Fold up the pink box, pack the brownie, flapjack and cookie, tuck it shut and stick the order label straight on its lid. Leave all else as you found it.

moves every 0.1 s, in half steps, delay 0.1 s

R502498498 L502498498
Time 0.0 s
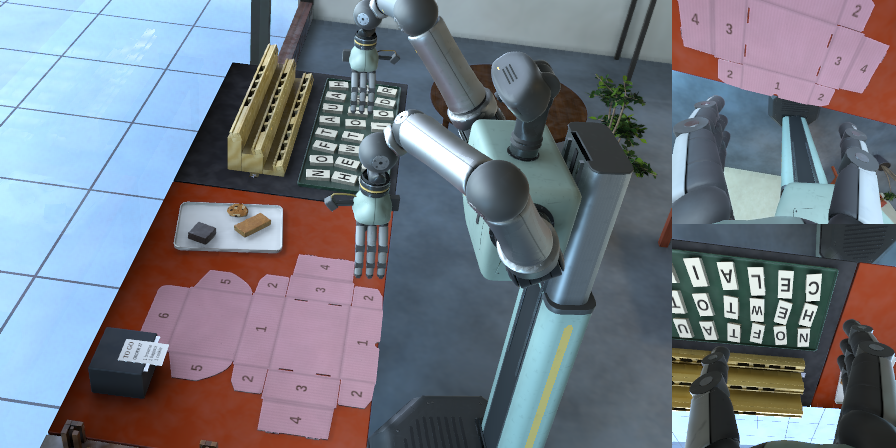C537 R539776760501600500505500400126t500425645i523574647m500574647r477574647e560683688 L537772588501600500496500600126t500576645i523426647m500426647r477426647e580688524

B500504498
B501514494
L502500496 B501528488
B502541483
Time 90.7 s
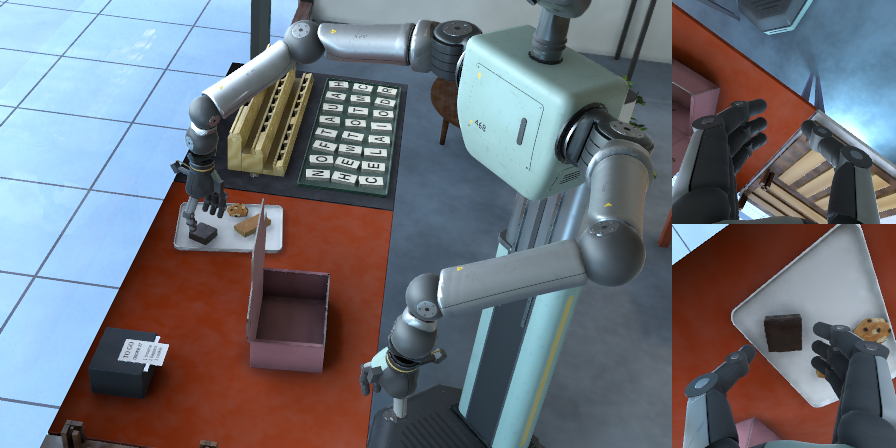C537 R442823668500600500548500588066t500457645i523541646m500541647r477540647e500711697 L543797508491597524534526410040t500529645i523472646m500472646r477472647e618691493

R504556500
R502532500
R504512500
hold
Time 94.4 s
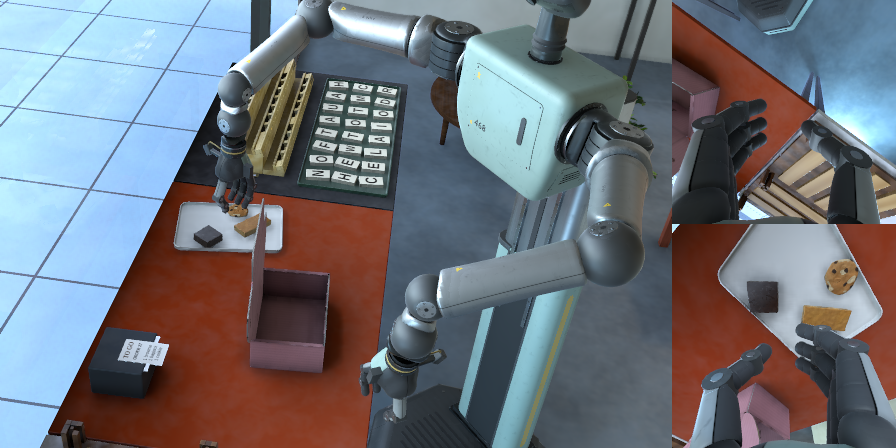C537 R460805664499600499559501581023t500478645i523521646m500519647r477519647e506701716 L543797508491597524534526410040t500529645i523472646m500472646r477472647e618691493

Rt500505500i500496500m500495500r500495500
Rt500505500i500496500m500495500r500495500
Rt500505500i500496500m500495500r500495500
Rt500505500i500496500m500495500r500495500
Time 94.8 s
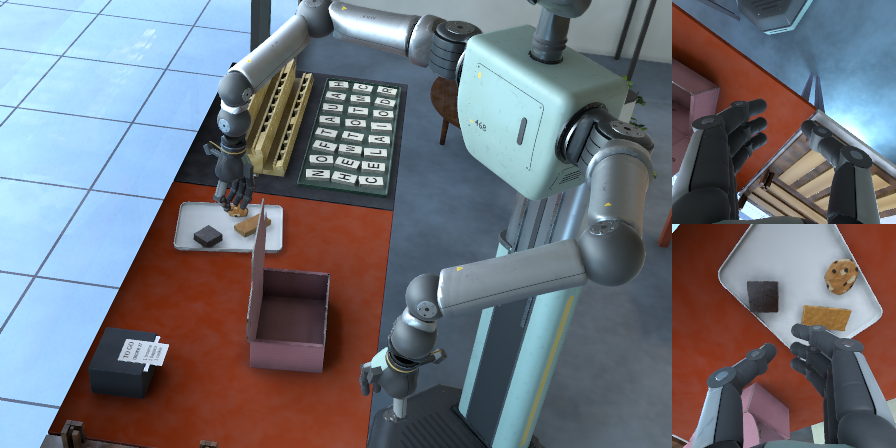C537 R460805664499600499559501581012t500483645i523516646m500513647r477513647e506701715 L543797508491597524534526410040t500529645i523472646m500472646r477472647e618691493

Rt500505500i500496500m500495500r500495500
Rt500505500i500496500m500495500r500495500
Rt500505500i500496500m500495500r500494500
Rt500505500i500496500m500495500
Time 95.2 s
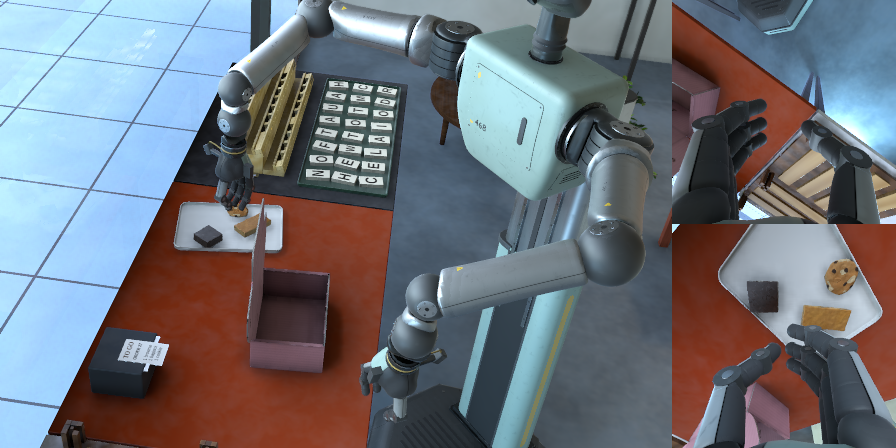C537 R460805664499600499559501581001t500489645i523512646m500508647r477507647e506701716 L543797508491597524534526410040t500529645i523472646m500472646r477472647e618691493

R500500500t500498500i500500501m500504500r500504500
R490506501500502500500t500493500i500504500m500509500r500510500
R480514502500504500500t500490500i500508500m500512500r500513500
R473520503500506500500t500488500i500511500m500512500r500513500
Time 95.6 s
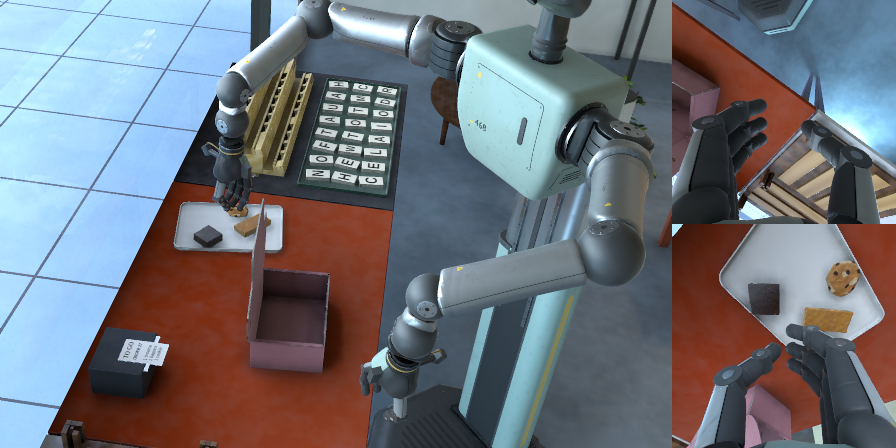C537 R458807664499600499560501580011t500485645i523514647m500514647r477514647e505702714 L543797508491597524534526410040t500529645i523472646m500472646r477472647e618691493

R473522503500506500500t500488500i500512500m500512500r500512500
R473520503500504500500t500488500i500512500m500512500r500512500
R474518501500504500500t500488500i500512500m500512500r500512500
R476518501502506500500t500487500i500512500m500512500r500512500
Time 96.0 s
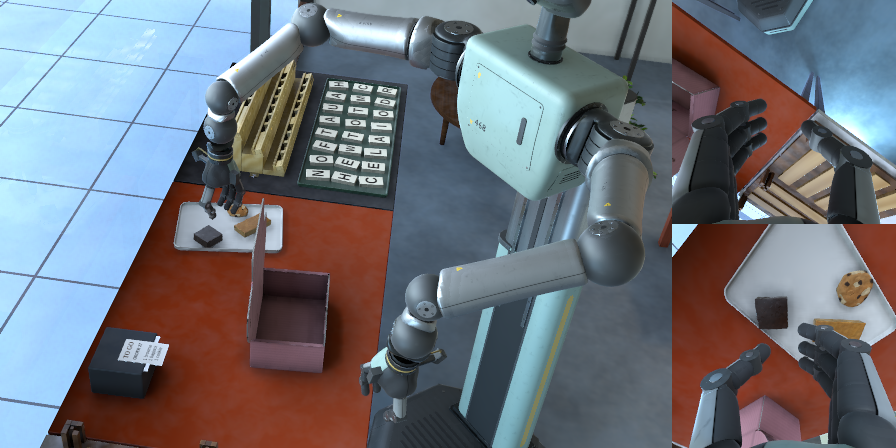C537 R451812665500600499563501578039t500472645i523528647m500528647r477528647e503705708 L543797508491597524534526410040t500529645i523472646m500472646r477472647e618691493

R478518501t500487500i500511500m500511500r500511500
R480522502500504500500t500489500i500509500m500509500r500509500
R486526502i500506500
R494530501500502500500
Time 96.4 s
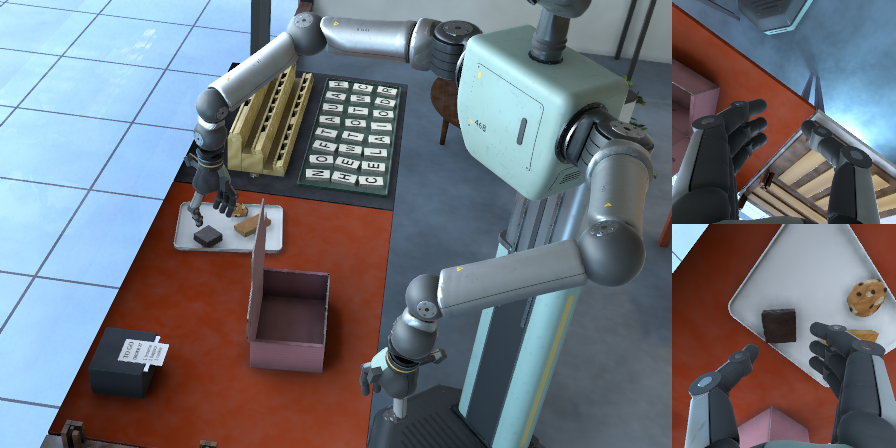C537 R447817665500600500565500576062t500459645i523539647m500539647r477539647e501708702 L543797508491597524534526410040t500529645i523472646m500472646r477472647e618691493

R500530500
R502518500
hold
hold
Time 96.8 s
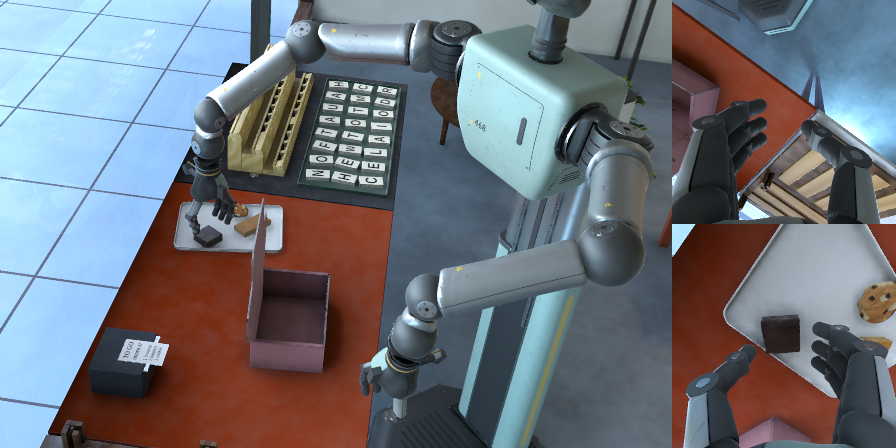C537 R446822665500600500566500575065t500457645i523541647m500540647r477540647e501711700 L543797508491597524534526410040t500529645i523472646m500472646r477472647e618691493

hold
R500526496
R497552496
R498548498
R500528498
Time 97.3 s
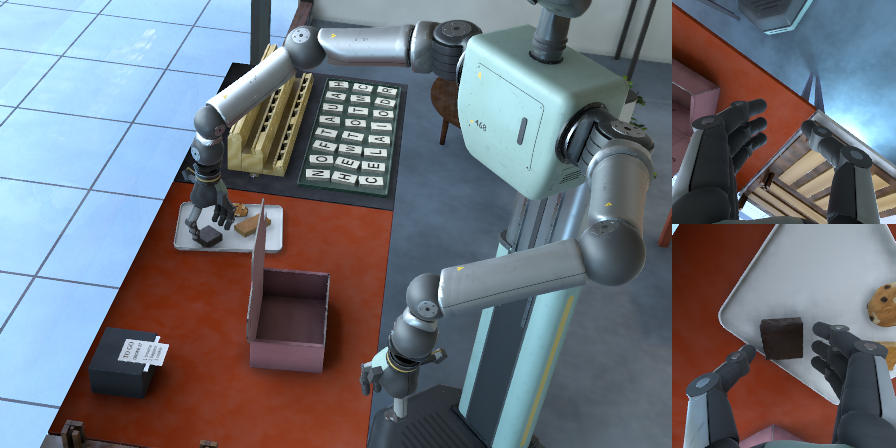C537 R445829664500600500566500575065t500457645i523541647m500540647r477540647e500716695 L543797508491597524534526410040t500529645i523472646m500472646r477472647e618691493

R504512500
hold
Rt500504500i500497500m500497500r500497500
Rt500505500i500495500m500495500r500495500
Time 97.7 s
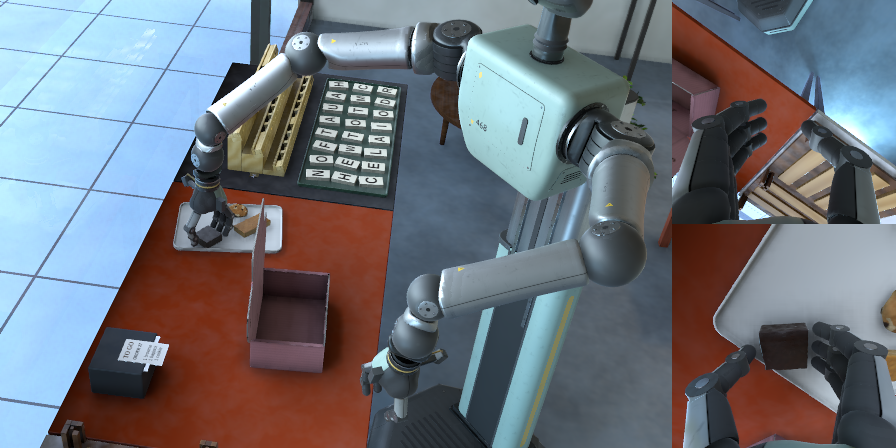C537 R445831664499600499566502575065t500457645i523541647m500540647r477540647e500716695 L544797508491597524534526410040t500529645i523472646m500472646r477472647e618691493

hold
Rt500505501i500495500m500495500r500495500
Rt500505501i500495500m500495500r500495500
Ri500495500m500495500r500495500
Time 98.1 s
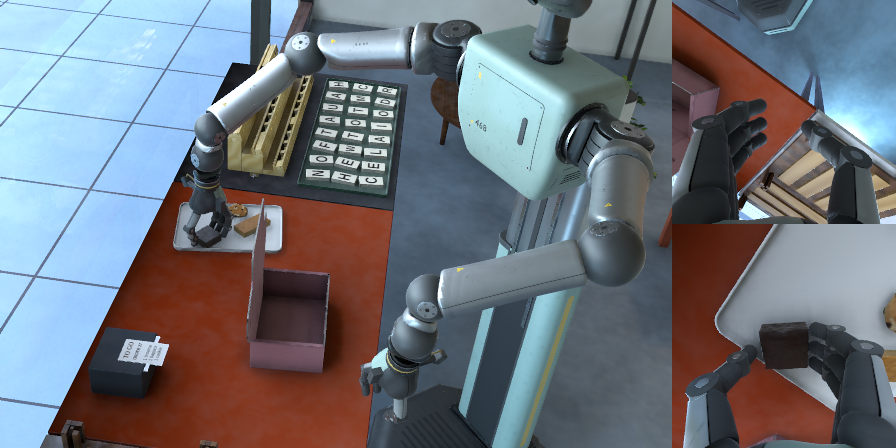C537 R445831664499600498566502575058t500460645i523535647m500535647r477535647e500716696 L543797508491597524534526410040t500529645i523472646m500472646r477472647e618691493

Rt500505500i500495500m500494500r500494500
Rt500505500i500495500m500494500r500494500
Rt500505500i500494500m500498500r500494500
Rt500501500i500499499r500499499
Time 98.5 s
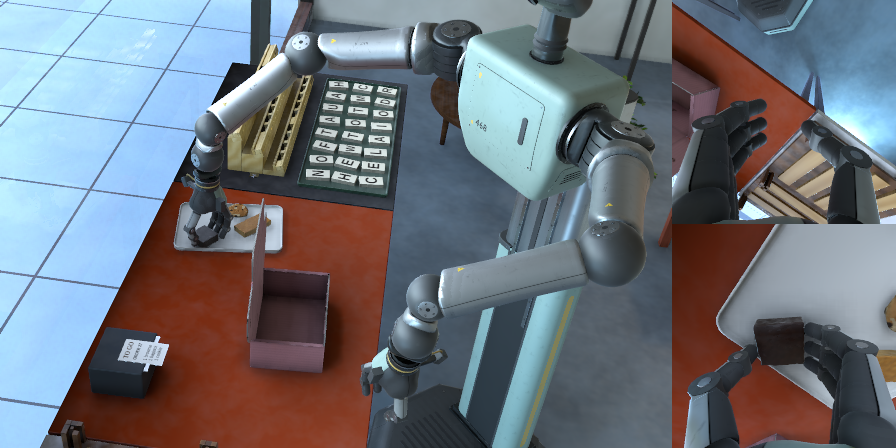C537 R445830664499600498566502575052t500460645i523530647m500530647r477529647e500716696 L544797508491597524534526410040t500529645i523472646m500472646r477472647e618691493

Rt500504500i500499499m500497499r500499499
Rt500506500m500496499
Ri500498500m500497499r500498500
hold
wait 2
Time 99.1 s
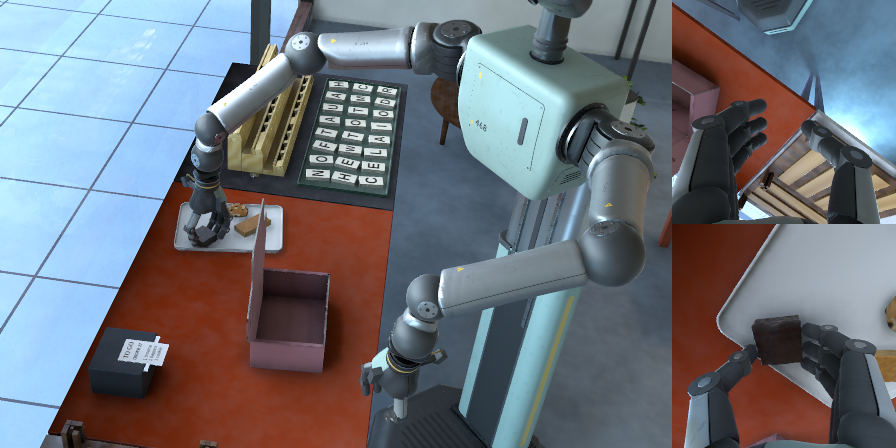C537 R445830663499600498566502575050t500461645i523528646m500529647r477526646e500716696 L544797508491597524534526410040t500529645i523472646m500472646r477472647e618691493

R507502507r500499500
R507498507t500506500
R505490505i500498500m500497500r500498500
R506482503502502498500
R504474500t500505499i500497499m500495499
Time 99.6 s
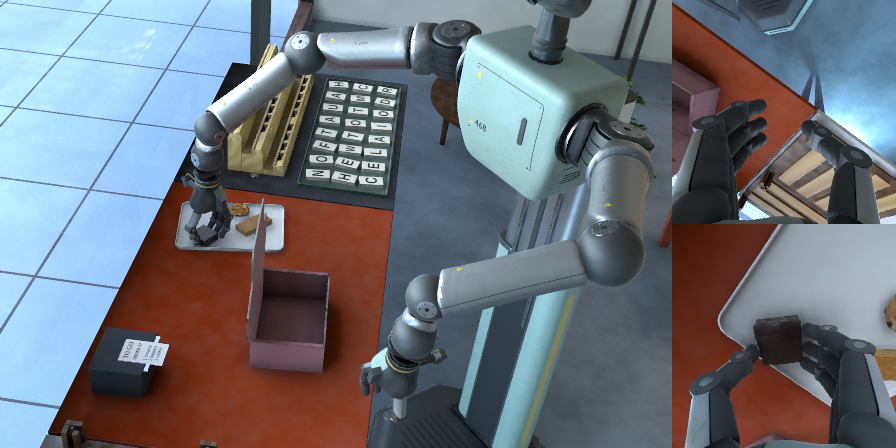C537 R445830664500600499566501575048t500463645i523528647m500529647r477526647e500715696 L543797508491597524534526410040t500529645i523472646m500472646r477472647e618691493

R504474500t500505499i500496499r500498499
R504482500
hold
hold
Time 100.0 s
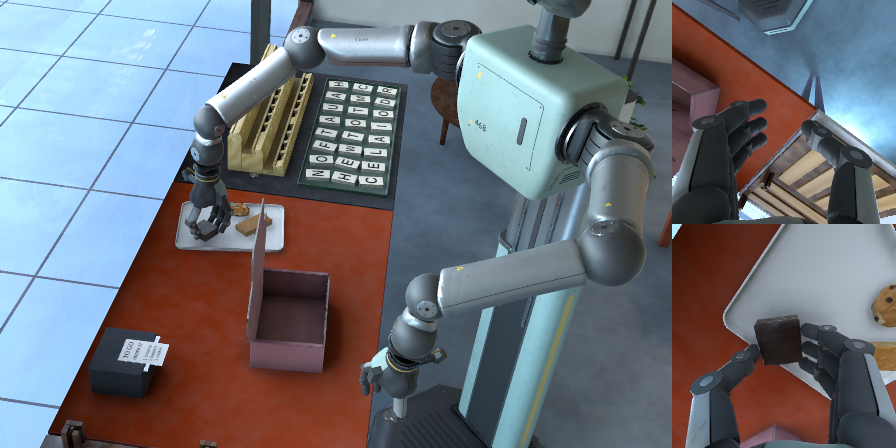C537 R446826664500600500566500575046t500464645i523527646m500528647r477524646e500713697 L543797508491597524534526410040t500529645i523472646m500472646r477472647e618691493

hold
R502484500
R504466500
R504436500
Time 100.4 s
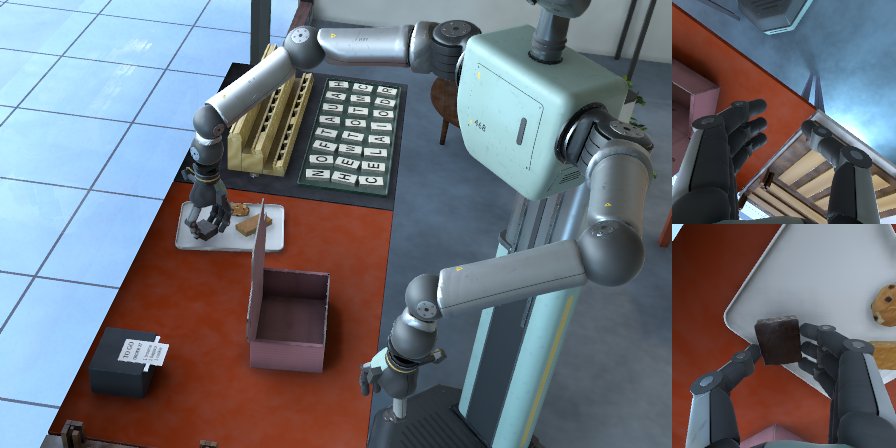C537 R445824664500600500566500575045t500465645i523526646m500527646r477524646e500711699 L543797508491597524534526410040t500529645i523472646m500472646r477472647e618691493

R508416501
R521416496500502500500
R541438495500506500500
R566464490500510500500t500504500m500496500
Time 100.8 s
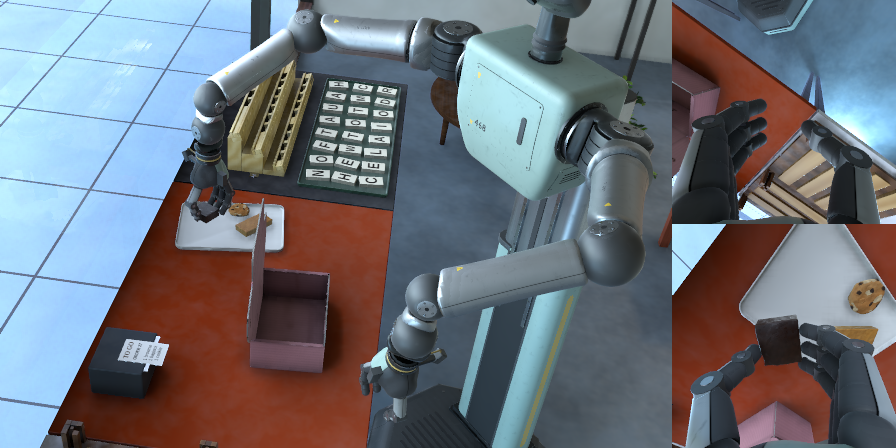C537 R448808664500600500567501574044t500465645i523526646m500527646r477524646e502704707 L543797508491597524534526410040t500529645i523472646m500472646r477472647e618691493

R586486486500514502500i500498500e519490545
R596496486500516502500r500499501e521494543
R599496484498516502500t500504499i500497499r500498500
R601498484498516502500m500496499
